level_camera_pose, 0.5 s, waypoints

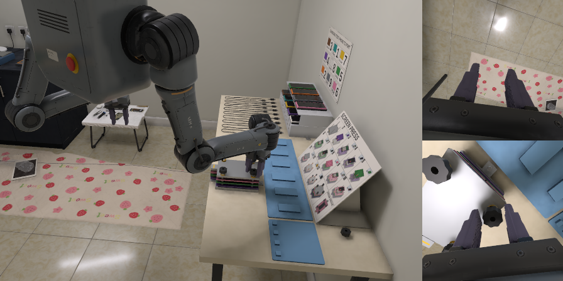R 193 730 993, 0 100 0, 77 0 -63, 40. L -370 641 1204, 2 100 0, -100 2 -2, 44. Base. Camera 828, 2 52 86, 100 -3 0
R548683498500600500577500437040 L408660551502600500400502498044 B500500500

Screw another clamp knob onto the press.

R548683498500600500578500437022
